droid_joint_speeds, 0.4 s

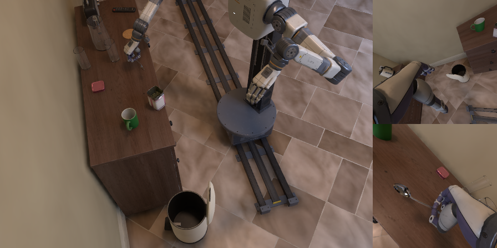R joints 65 61 -86 82 -119 39 -141, 622 -396 893, -3 6 -100, 100 -7 -4, 0, tips 18 36 106, 20 48 106, 7 45 63, -10 43 56, -22 41 51. L joints -1 78 36 122 80 -93 25, 421 429 1209, 0 0 -100, -100 0 0, 96, tips 15 12 123, 21 -106 124, 4 -106 125, -13 -107 122, -28 -104 102. Torso joints 774. Base. Camera 1149 1020 2323, -29 -48 -83, -80 59 -7

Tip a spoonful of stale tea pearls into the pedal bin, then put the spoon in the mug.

[0.15, -0.10, 0.12, 0.31, -0.07, 0.87, 1.10, 1.00, 0.000, 0.000, 0.000, 0.000, 0.000, 0.000, 0.000, 0.000, 0.000, 0.000, 0.000, 0.000, 0.000, 0.000, 0.000, 0.00, 0.00, 0.00, 0.00, 0.00, 0.00, 0.00, 0.00, 0.000, 0.000, 0.000, 0.000, 0.000, 0.000, 0.000, 0.000, 0.000, 0.000, 0.000, 0.000, 0.000, 0.000, 0.000, 0.000, 0.000, 0.000, 0.000]
